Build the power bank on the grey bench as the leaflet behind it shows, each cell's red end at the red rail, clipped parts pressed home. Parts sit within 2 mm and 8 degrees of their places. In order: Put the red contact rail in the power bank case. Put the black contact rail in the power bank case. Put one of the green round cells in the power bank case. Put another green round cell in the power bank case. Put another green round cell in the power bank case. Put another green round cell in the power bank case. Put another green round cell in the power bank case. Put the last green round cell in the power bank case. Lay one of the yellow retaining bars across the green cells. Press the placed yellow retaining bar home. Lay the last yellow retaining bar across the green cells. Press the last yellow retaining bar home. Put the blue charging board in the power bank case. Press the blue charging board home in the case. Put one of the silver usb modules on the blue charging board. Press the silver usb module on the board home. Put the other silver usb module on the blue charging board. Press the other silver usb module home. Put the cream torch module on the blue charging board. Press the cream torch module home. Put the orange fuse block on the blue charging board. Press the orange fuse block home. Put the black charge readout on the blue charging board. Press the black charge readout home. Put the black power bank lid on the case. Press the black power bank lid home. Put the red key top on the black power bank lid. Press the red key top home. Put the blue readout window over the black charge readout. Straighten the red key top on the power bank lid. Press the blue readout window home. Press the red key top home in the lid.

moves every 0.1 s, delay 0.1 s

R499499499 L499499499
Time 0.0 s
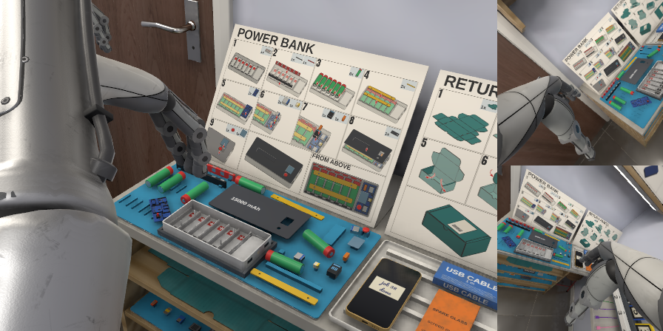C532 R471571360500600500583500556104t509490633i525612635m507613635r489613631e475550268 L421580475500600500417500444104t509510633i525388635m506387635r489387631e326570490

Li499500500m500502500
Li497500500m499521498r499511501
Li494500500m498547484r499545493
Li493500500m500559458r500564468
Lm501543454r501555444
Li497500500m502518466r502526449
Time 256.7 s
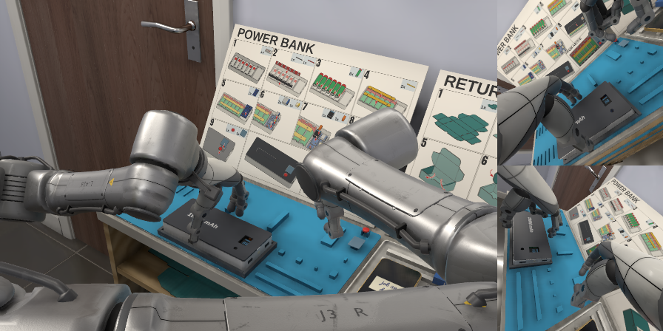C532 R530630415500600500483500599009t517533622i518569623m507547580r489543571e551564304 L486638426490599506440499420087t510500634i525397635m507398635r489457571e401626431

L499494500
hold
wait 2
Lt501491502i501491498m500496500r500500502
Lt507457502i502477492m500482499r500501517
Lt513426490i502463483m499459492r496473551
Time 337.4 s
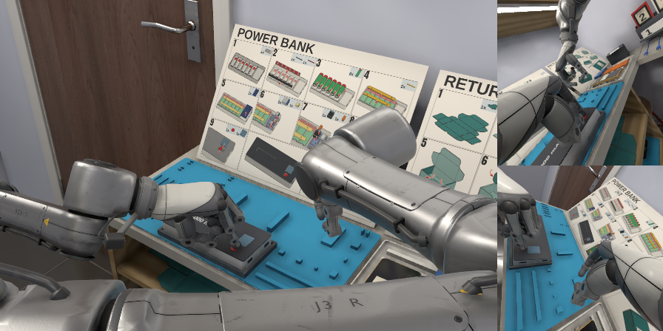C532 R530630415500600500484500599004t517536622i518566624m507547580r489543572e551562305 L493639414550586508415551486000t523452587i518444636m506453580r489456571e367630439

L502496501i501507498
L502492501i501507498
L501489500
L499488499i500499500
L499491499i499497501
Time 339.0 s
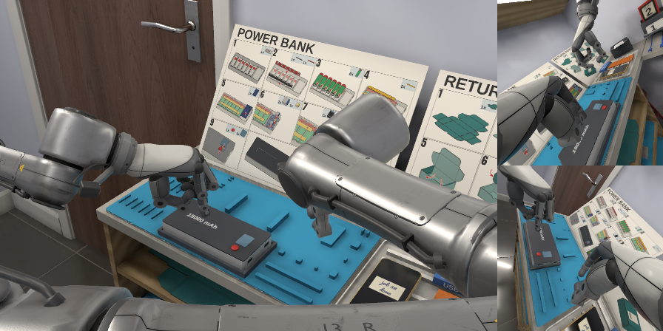C532 R525620404500600501488499599004t517536622i518566624m507547580r489543572e551556293 L481628422539592507410539483000t523452587i519448635m506453580r489456571e361614451

R487479475499502500500 L460479526498498512500i500498501
R491485482499502501500 L460479526497498512500i500498501e467445516
R493489489 L460479526497498512500
R496494494 L461480525497498512500
L463481524497498512500
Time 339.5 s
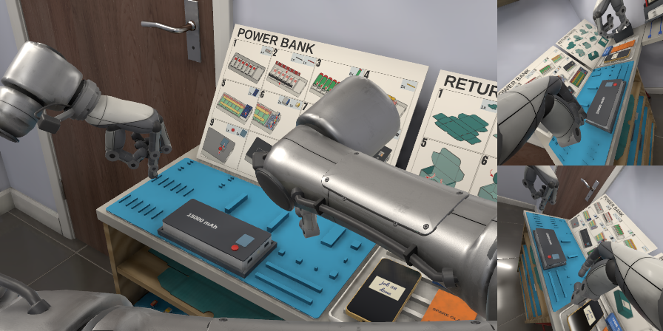C532 R519610392500600501492499600004t517536622i518566624m507547580r489543572e549550283 L457617437516599504404517477000t523452587i519449634m506453580r489456571e343587460

L469483520498499510500
L475485516498499508500
L481490512499499506500
L487493508499500504500
L494496503
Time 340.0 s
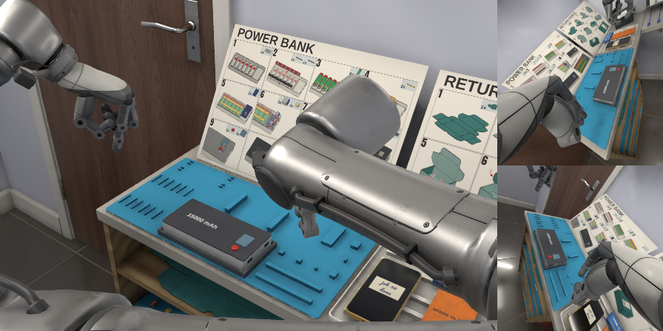C532 R519610391500600500492500600004t517536622i518566624m507547580r489543572e549550282 L442610446502600500403502475000t523452587i519449634m506453580r489456571e330568459

L498498501500500501500
hold
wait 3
R499499499
R499498499 L499499499
hold
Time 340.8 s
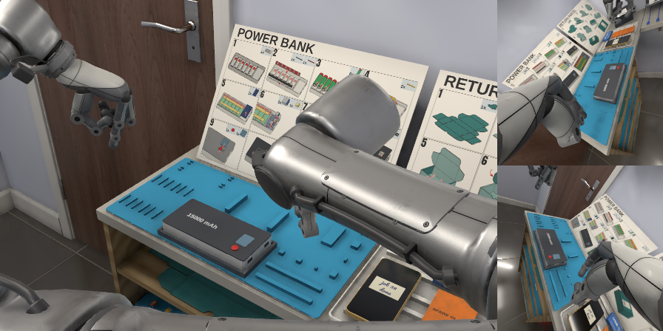C532 R518610391500600500492500600004t517536622i518566624m507547580r489543572e549550282 L441610447500600500403500475000t523452587i519449634m506453580r489456571e329566459

R499499499
hold
hold
hold
hold
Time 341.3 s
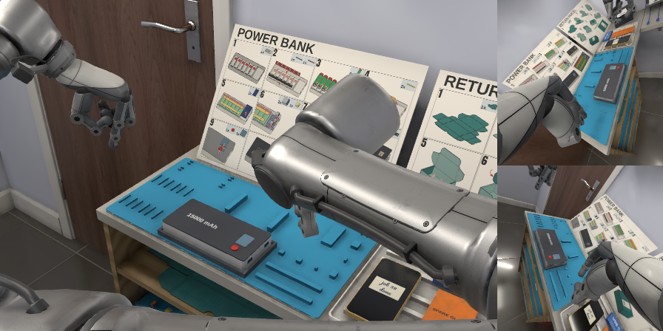C532 R518610391500600500492500600004t517536622i518566624m507547580r489543572e549550282 L441610447500600500403500475000t523452587i519449634m506453580r489456571e329566459

hold
hold
hold
hold
hold
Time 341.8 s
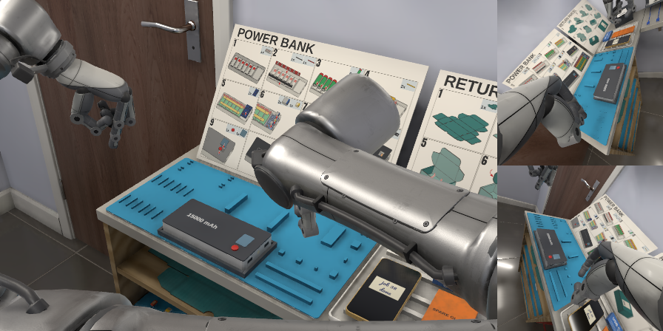C532 R518610391500600500492500600004t517536622i518566624m507547580r489543572e549550282 L441610447500600500403500475000t523452587i519449634m506453580r489456571e329566459

done
